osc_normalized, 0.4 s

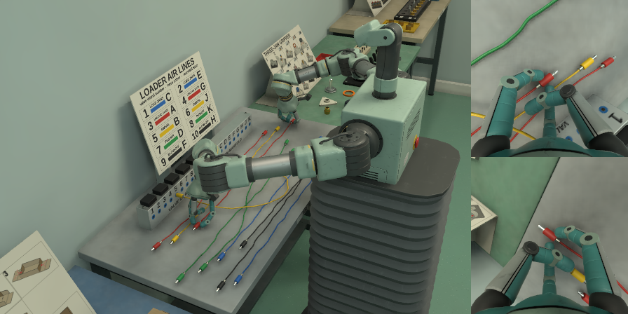R 530 -491 23, 0 -42 -91, 0 91 -42, 28, tips 0 28 102, 17 9 146, -17 9 147. L 529 286 22, -1 42 -91, 0 91 42, 29, tips 0 -29 102, 17 -10 147, -17 -9 146. Base. Camera -312 1406 1160, 43 -72 -54, -87 -49 -5

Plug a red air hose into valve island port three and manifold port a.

[0.000, 0.001, -0.003, 0.000, 0.000, 0.000, 0.61, 0.000, 0.000, 0.000, 0.000, 0.000, 0.000, 0.000, 0.000, 0.000, 0.000, 0.000, 0.000, 0.000, 0.000, 0.000, 0.60, 0.000, 0.000, 0.000, 0.000, 0.000, 0.000, 0.000, 0.000, 0.000, 0.000, 0.000, 0.000]
